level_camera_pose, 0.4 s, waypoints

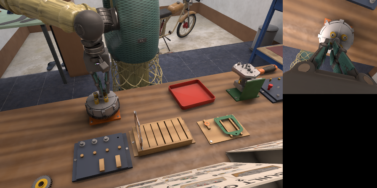R -161 414 535, 0 100 0, -98 1 -20, 13. Base. Camera 529, -3 65 76, 100 4 0
R460604384500600500402501480013 B500500500

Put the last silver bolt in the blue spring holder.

R460603384501600500400501492015
